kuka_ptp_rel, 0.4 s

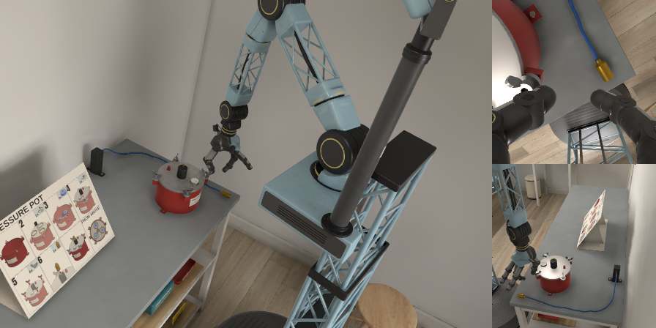R joints 12 50 0 125 5 5 97, 545 -108 150, 0 0 -100, -42 -91 0, 35, tips 0 -31 176, 30 123 159, 0 28 178, -30 124 157. Torso joints 756. Camera -314 1270 1355, 39 -72 -58, -77 -60 23

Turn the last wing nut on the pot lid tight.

PTP_REL {A1 -4.99, A2 0.46, A3 -0.50, A4 -2.16, A5 4.32, A6 1.76, A7 3.42}
GRIP(33.7)
SET_thumb({thumb_x 0.0, thumb_y 0.0, thumb_z -0.6})
